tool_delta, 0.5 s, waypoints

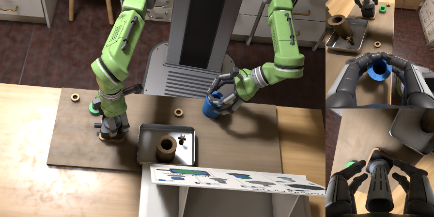R -64 1138 643, 0 100 0, 44 0 -90, 61, tips 19 -39 147, 18 38 147, -18 39 147, -18 -39 147. L 237 1130 729, -74 67 -5, -7 0 100, 0, tips 19 7 141, 18 -3 139, -18 -33 146, -18 33 146. Camera 2021, 6 85 52, 100 -7 0

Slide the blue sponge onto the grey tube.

R500500500500500371499t500500500i500500500m500500499r500500500 L500500500t500488493i500516490m500544481r500458482
